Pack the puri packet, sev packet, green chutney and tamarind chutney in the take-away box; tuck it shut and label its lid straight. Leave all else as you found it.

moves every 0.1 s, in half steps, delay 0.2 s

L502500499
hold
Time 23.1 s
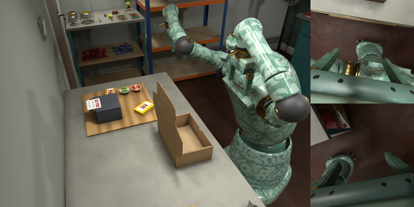C536 R519655614500600500478500598110e534625548 L577630454501600500479501598110e599614398

L500500500
Re500498500 Le495498498
hold
R503500501e501498497 Le496496495
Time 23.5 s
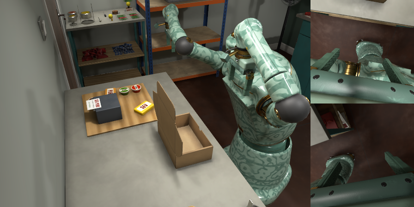C536 R518655614501600500478500598110e534625548 L576631454501600500479501598110e599614397

Re501498497 L500502500e496494495
Re501496497 Le496492495
Re501498497 Le495494493
Re504496499 Le498492494
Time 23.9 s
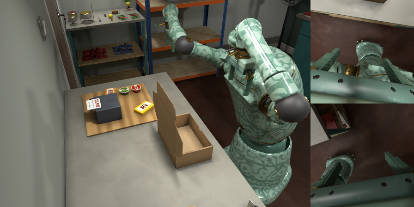C536 R519655614500600500478500598110e534624548 L577631454501600499479501598110e598613397

Re504496499 L500500500e502490493
Re506496498 Le502488493
Re506496498 Le504486494
Re506496500 Le506486493
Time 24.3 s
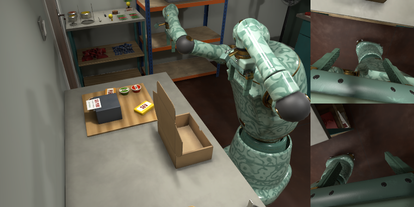C536 R519655614501600500478500598110e535623548 L577631454501600500479501598110e598611395

Re508496499 Le506486493
Re511496500 Le509484495
R503498501e511496500 Le511482494
Re511496500 Le511482496
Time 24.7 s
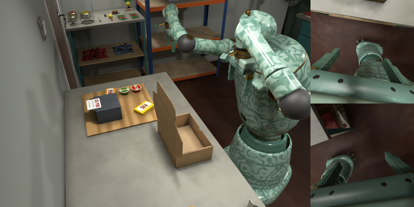C536 R519655614501600500478500598110e536622548 L577631454501600499479501598110e599608394

Re511496500 Le511484496
Re511496500 L500500500e509484497
R501498502e513496501 L500498500e509482497
Re513496501 Le512480498
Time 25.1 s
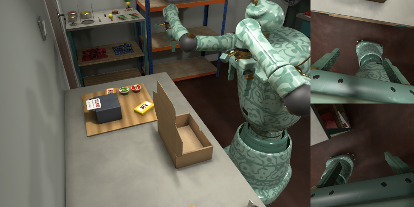C536 R519655614501600500478500598110e539620548 L577631454501600500479501598110e602603393

R501498502e513494501 Le512480498
R500498500503500501500e513496501 Le512482498
Re515496501 L500498500e510482498
R502496499500500500500e517494505 Le512482498
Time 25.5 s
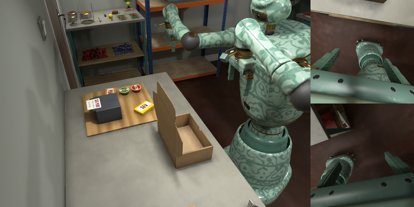C536 R519655614501600500478500598110e541620549 L577631454501600499479501598110e604600392

Re515494507 Le512480498
Re513496506 Le510482498
Re510496503 Le508486499
R501498502e507496502 Le506490500
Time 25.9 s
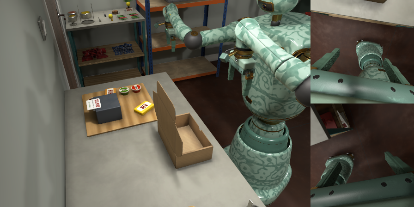C536 R519655614501600500478500598110e545618549 L577631454501600499479501598110e606596392

R501496502e507496502 Le504492500
Re505496502 L503496501
hold
hold
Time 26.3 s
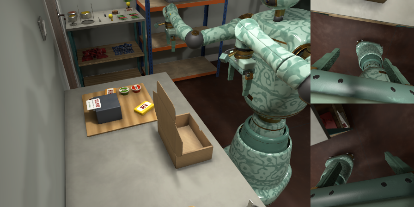C536 R519655614501600500478500598110e547618550 L577631454501600500479501598110e608593392

hold
L500496500
hold
hold
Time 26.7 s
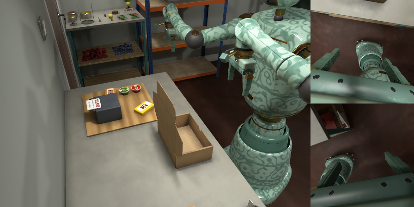C536 R519655614501600500478500598110e547618550 L577631454501600500479501598110e608593392

R502478499 L498496494500484500460
R502458499 L494492485500464500460
R502452499 L489488476501446502460
R502458499 L485486471501432502460
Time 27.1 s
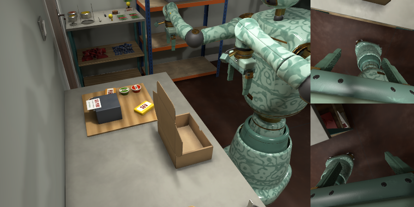C536 R519652614501600500478500598110e547616550 L576630453501600500471501596087e608593392

R500474500 L484486468500426500466
L484486468500424500500
L483484466500422500500
L483484466500422500500
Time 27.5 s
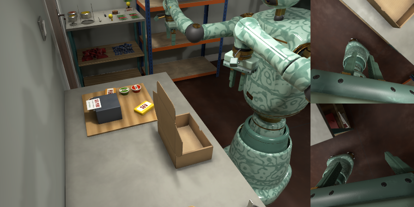C536 R519644614501600500478500598110e546609550 L573627447501600500427500569028e611593390

L484486468500424500500
L485488471498430501500
L490490478498446501500
L494492485500464500500
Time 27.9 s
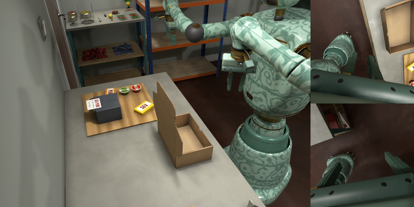C536 R519645614501600500478500598110e546609550 L569624439501600500401500516028e614594389

L497494492501482502500
hold
hold
hold
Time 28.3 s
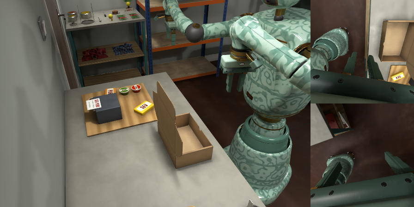C536 R519645614501600500478500598110e546609550 L567623436500600500400500493028e615594388

hold
hold
R503498501
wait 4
B502501502
B505503503
B508505505
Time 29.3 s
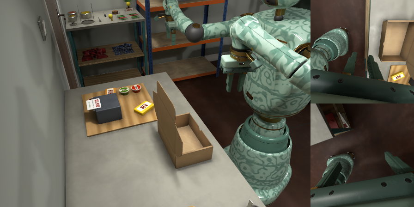C536 R519644614501600500478500598110e546609550 L567623436500600500400500493028e615594388

B510507507
B512508508
B514509509
B517511511
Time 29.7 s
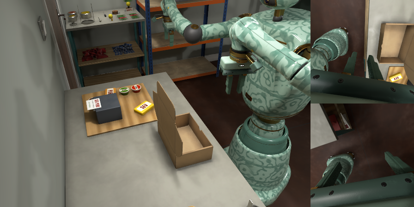C536 R515645609501600500477500597110e543609546 L566623433500600500400500492028e614594385

B519512512
B520513513
B521514514
B522515515
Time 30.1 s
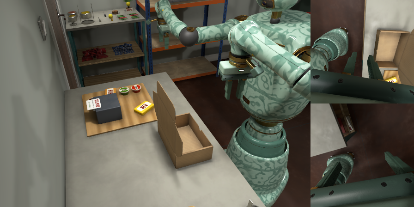C536 R506644599501600500474500596110e536609536 L563623424500600500401500488028e612594378

B523515516
B524515516
B524516517
B524516517
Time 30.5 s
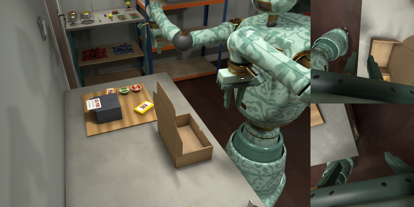C536 R495644583501600500469500595110e528609523 L560623411500600500401500484028e611594368

B524516516
L503498501 B524516516
B524515515
B523515515
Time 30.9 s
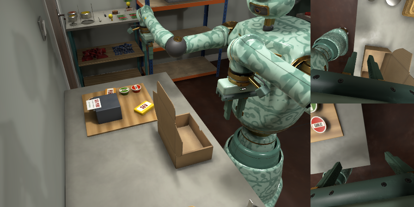C536 R483644566501600501464500593110e519609507 L556623397500600500402500479028e610594356

B521514514
B519513513
B518512512
B517510511
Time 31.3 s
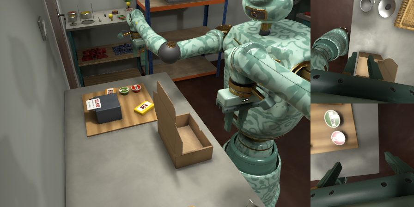C536 R473645549501600501460500592110e512609492 L554623384500600500403500474028e609594346

B514509510
B512508508
B510506506
B507505505
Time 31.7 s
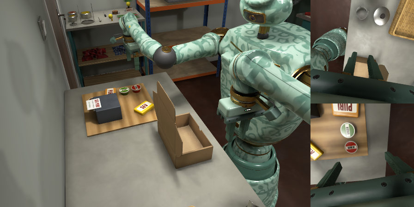C536 R465645537501600501457500590110e507609481 L552623375500600500404500471028e609594338

B505503504
hold
hold
hold
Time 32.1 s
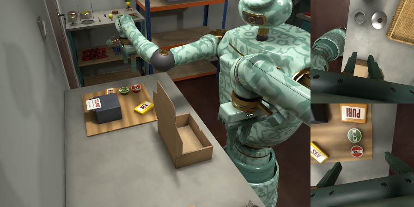C536 R463644531501600501455500590110e504609476 L552623370500600500405500469028e610594335

hold
hold
hold
hold
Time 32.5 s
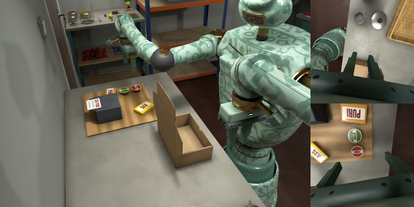C536 R462644531501600501455500590110e504609476 L552623370500600500405500469028e609594335

hold
R501498502
R500494506503504501500
R498490511505506502500
R495486517508508504500
R495484521510512503500
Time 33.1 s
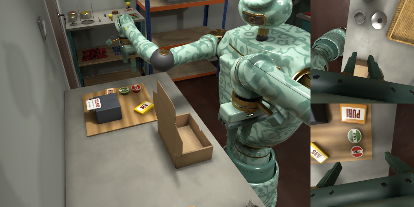C536 R462644531500600501457499590110e504609476 L552623370500600500405500469028e609594335

R495480527510514505500
R495474532513516506500
R493468534515520507500
R492462535521522509500
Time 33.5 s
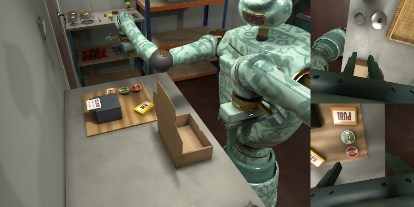C536 R461641536498600508464492593110e503611478 L552623370500600500405500469028e609594335

R490458538523522511500
R490454538523524511500e489524523
R493450539524526513500
R492446537527528516500
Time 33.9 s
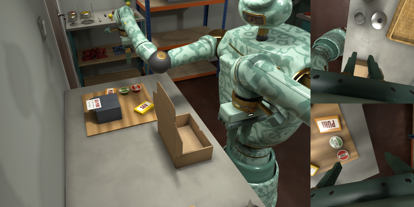C536 R459633544494597523480476595110e501613481 L552623370500600500405500469028e609594335

R493440532530528519500
R493436528533528520500
R491434522535528521500
R491434516538528522500e492536537
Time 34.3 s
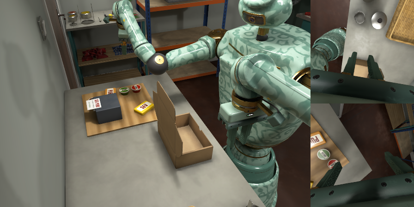C536 R457621552490589544504456590110e499618486 L552623370500600500405500469028e609594335

R490434508541526523500e492538541
R489436498542524527500
R486438486545522528500
R484442474547518530500
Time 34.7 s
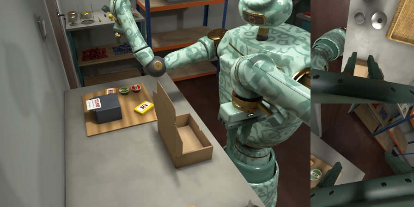C536 R455606555489571570531436570110e497625494 L552623370500600500405500469028e610594335

R481452465548514531500e500540545
R477462455550510533500e502540551
R474474452553504529500e504540556
R469480462556492524500e507540576
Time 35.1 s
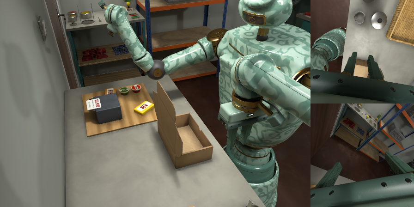C536 R451594550488539591556426539110e497633502 L552623370500600500405500469028e609594335

R461484482557478509500e508536604
R456488501554470491500e513524621
R452498503556468477500e520512629
R449516495554466467500e528500628
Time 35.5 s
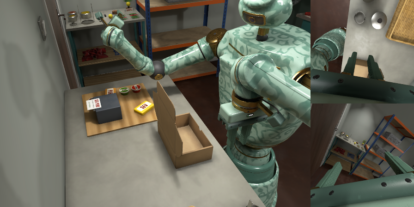C536 R444589542479497598567427512110e498641518 L552623370500600500405500469028e609594335

R450540491557466458500e537490629
R455554493564470449500e546480630
R469538503582486446500e549464621
R485494501614504450500e555450614
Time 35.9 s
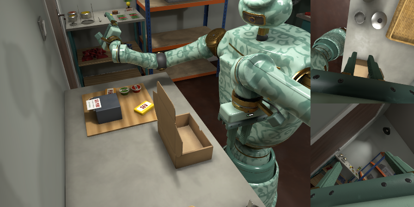C536 R433593541452466581548413492110e503642546 L552623370500600500405500469028e610594335

R498458484637518460500e556440601
R504456460643526473500e552436583
R500478442644526479500e548436567
R491508431631518479500
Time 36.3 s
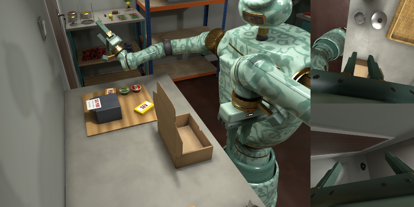C536 R429594540434437542516435426110e515633570 L552623370500600500405500469028e610594335

R479536420608504480500
R467556412579490477500
R459566400558478472500e485498488
R461566393544470469500e473502478
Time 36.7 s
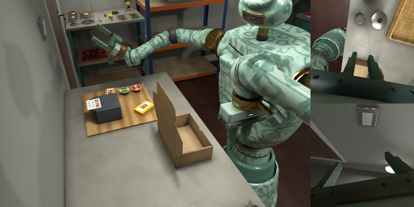C536 R426596526425435485501523403110e522621581 L552623370500600500405500469028e609594335

R470566390538468465500e469502473
R481566390536468465500e468498471
R493562394537468467500e467496468
R502562401539468467500e467492468
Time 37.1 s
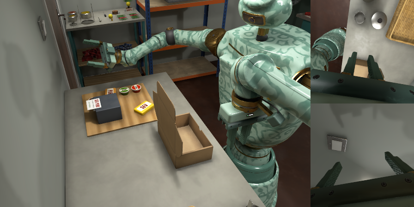C536 R417613500421470447532554422110e516622574 L552623370500600500405500469028e609594335

R510560411540470468500
R517556424540472470500
R522550439543474471500
R524546455543476473500
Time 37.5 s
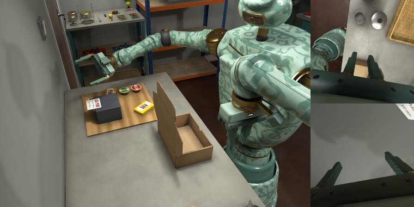C536 R417627482430502428558561446110e510620569 L552623370500600500405500469028e609594335

R526542467544478475500
R527536480546480479500
R525530493546484481500e480464469
R524522506547486483500e483458470
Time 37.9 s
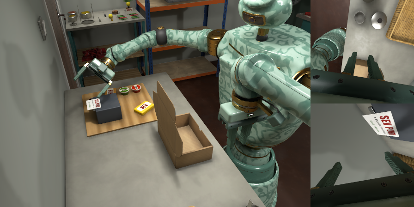C536 R422637471448539424578559478110e504615562 L552623370500600500405500469028e609594335

R521512518546488485500e485458471
R519506527544492486500e488460474
R515500535543494489500e488460473
R513492540543496490500e494460477
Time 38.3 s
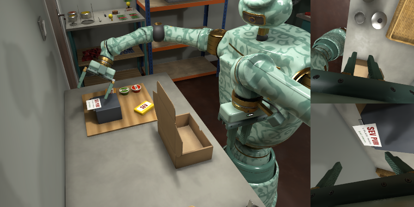C536 R427643471463569438586551506110e500607555 L552623370500600500405500469028e609594335

R510484545542498493500e496458478
R510484550540498494500
R509484554538502492500
R509488559535504491500
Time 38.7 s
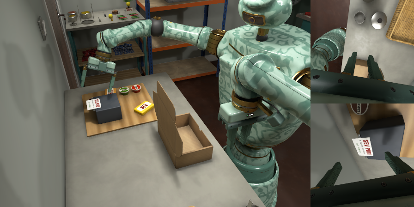C536 R430641480471588462589540523110e499598550 L552623370500600500405500469028e609594335

R509494565533508490500e501472491
R510504569531510486500e503474490 Le499498498
R514510572529514485500
R516518571526516484500
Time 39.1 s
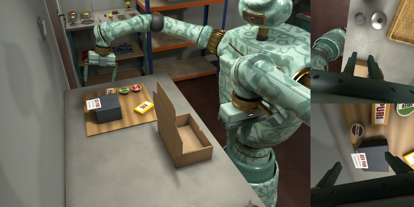C536 R431639493476596487592527529110e499592548 L552623370500600500405500469028e609594335

R516520567522514485500
R515520558519514487500
R514516548515512488500e500494496
R512512538513510489500
